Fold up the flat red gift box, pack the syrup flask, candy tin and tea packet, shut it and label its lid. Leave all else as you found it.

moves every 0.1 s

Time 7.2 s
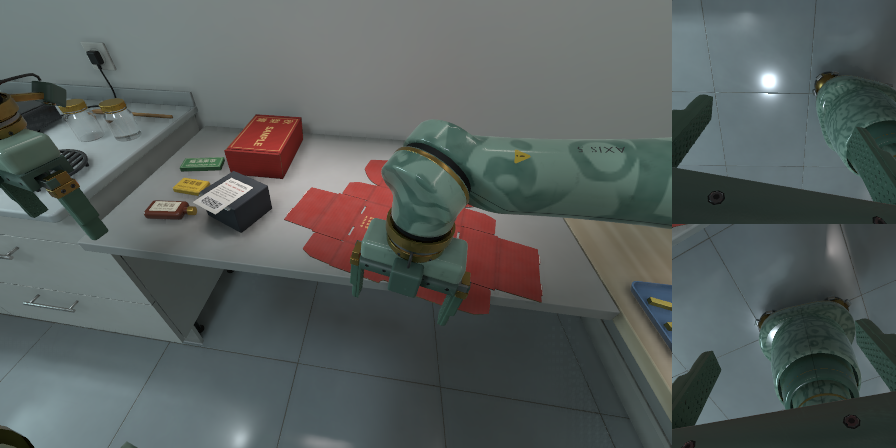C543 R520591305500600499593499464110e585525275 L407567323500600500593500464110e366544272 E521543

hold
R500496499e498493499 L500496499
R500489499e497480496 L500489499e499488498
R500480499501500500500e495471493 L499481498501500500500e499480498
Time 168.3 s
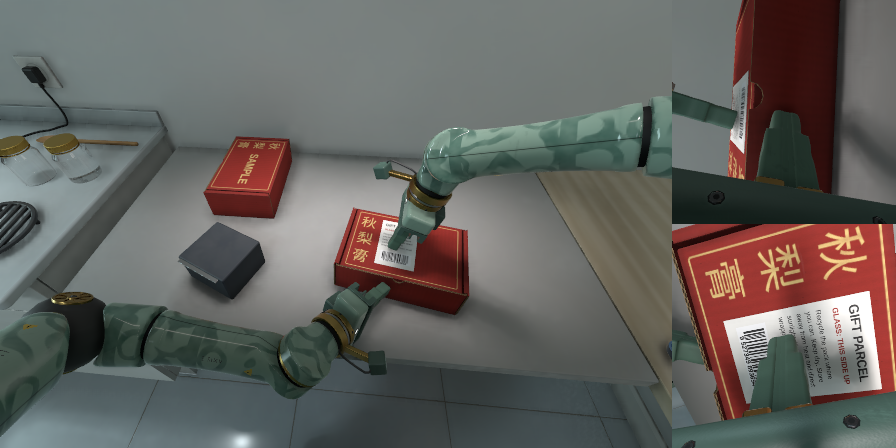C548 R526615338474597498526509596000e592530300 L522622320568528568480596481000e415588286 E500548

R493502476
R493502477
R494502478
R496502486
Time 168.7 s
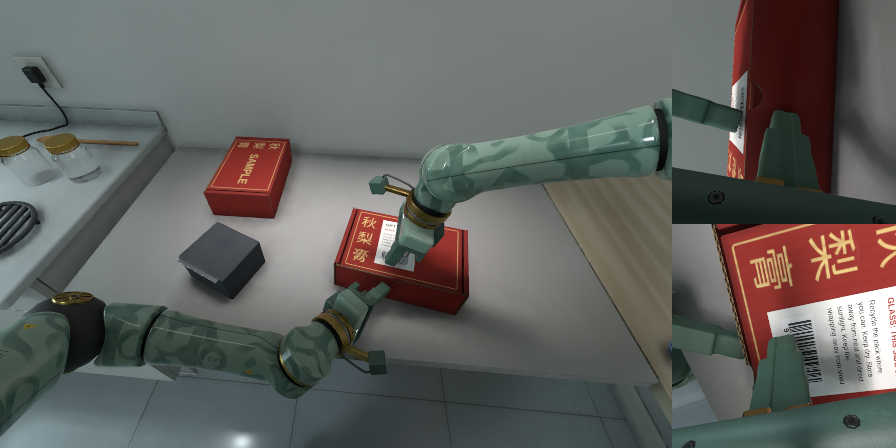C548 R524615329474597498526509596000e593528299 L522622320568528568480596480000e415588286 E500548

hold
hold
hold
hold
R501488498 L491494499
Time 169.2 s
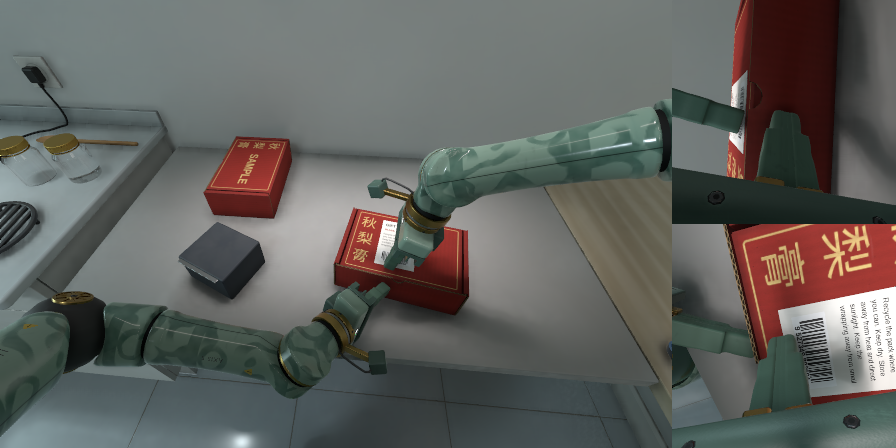C548 R523616327474597497526509596000e593528299 L522622320568528568480596480000e415587286 E500548

R506476498 L480489498500500500510
R522473498502500501500e523484484 L469483504500500500508e470481501
R539479496503500501512e535488475 L462479512500500500518e464473501
R550483495503500501500e542494468 L458477516e460469498
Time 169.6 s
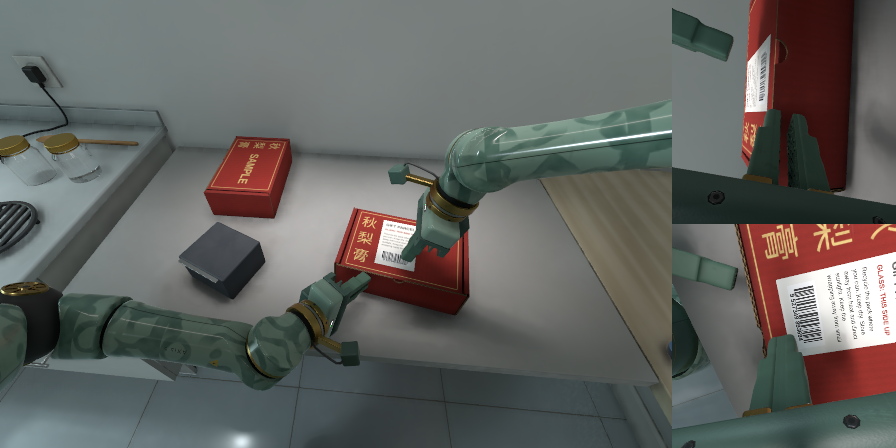C548 R530607326474596499525508596000e603522292 L512617322568528568480596480008e403580286 E500548

R553485494502500501524e542498464 L457476517500500500513e460468494
R552486494502501501500e541507461 L457476517e462469490
R552485494503501501512e539513458 L457476517501500500527e464469486
R553486494503500500500 L458476516e467469483
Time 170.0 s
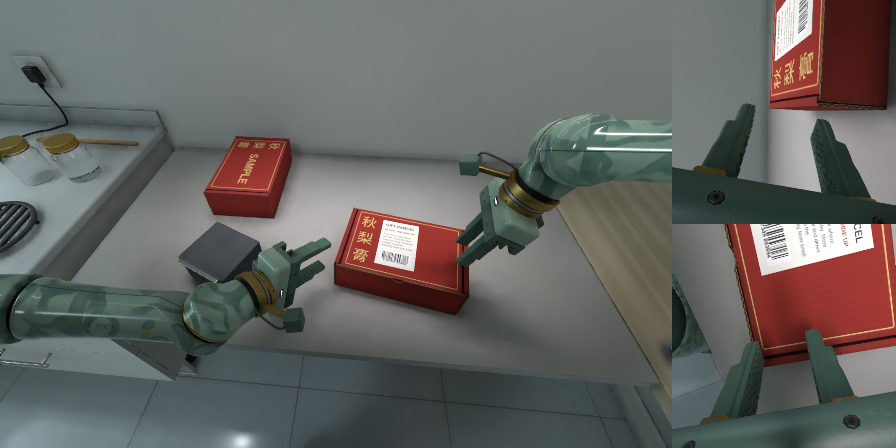C548 R554600323471596504526504596036e621524275 L491605330568528568480596480060e386566282 E500548

R554485494503500500524 L460478516
R552486494503501500500 L475487510
R549487495502501500500 L492495503
R532492497501500500500
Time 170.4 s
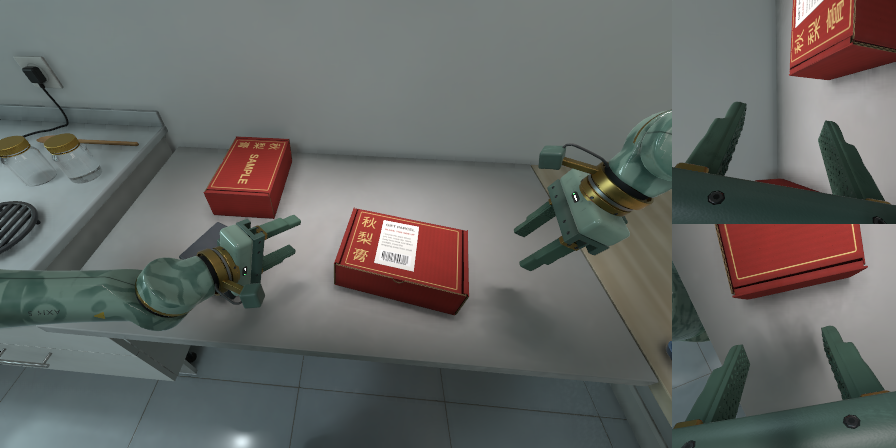C548 R576594321470595508527500596060e631529257 L480599334568528568480596481060e378559277 E500548

hold
hold
L499500500
hold
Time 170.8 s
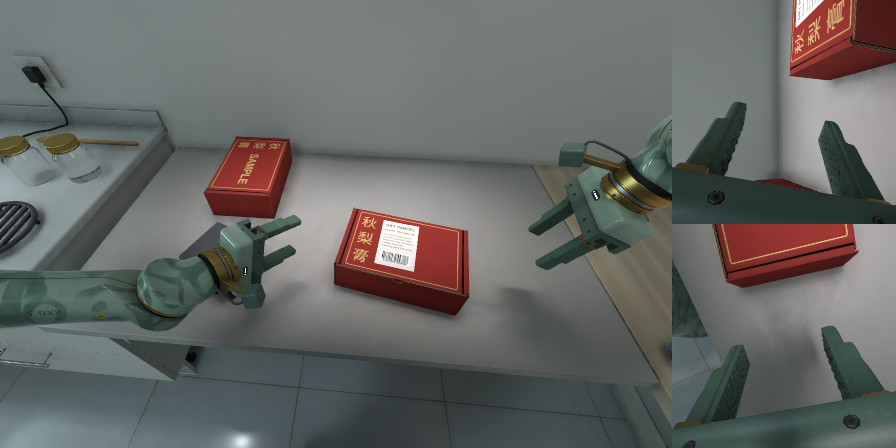C548 R579593321470595508526500596060e632530255 L480599334568528568480596481060e378559276 E500548

hold
R501500500
R502500500
hold
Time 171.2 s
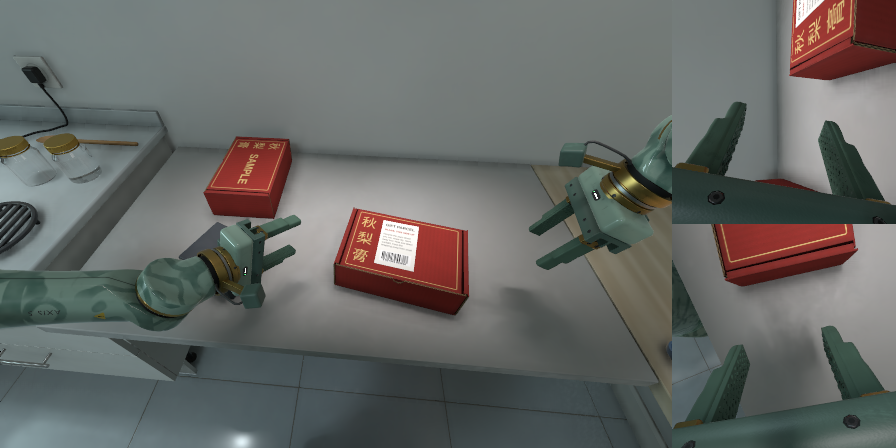C548 R579593321470595508526500596060e632530255 L480599334568528568480596481060e378559276 E500548

hold
hold
hold
hold
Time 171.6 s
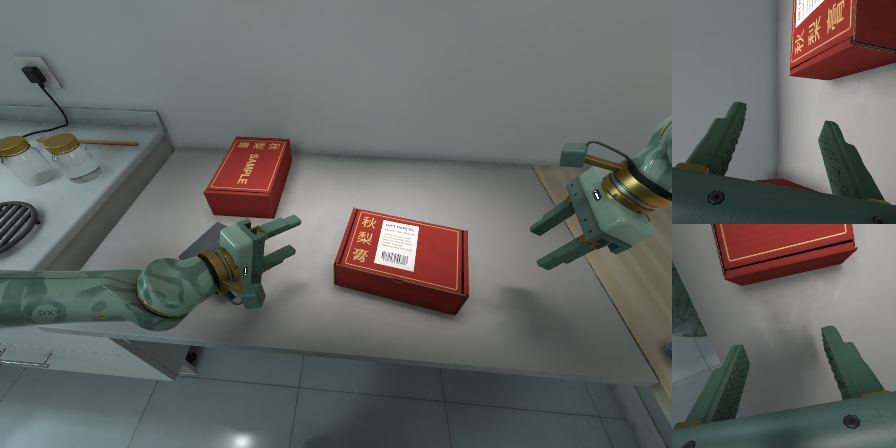C548 R580593321470595508526500596060e632530255 L480599334568528568480596481060e378559276 E500548

hold
hold
hold
hold
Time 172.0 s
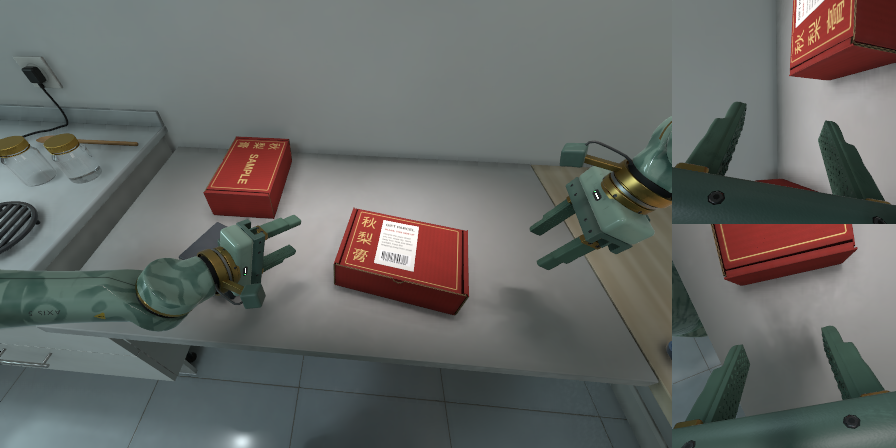C548 R580593321470595508526500596060e632530255 L480599334568528568480596481060e378559276 E500548

done
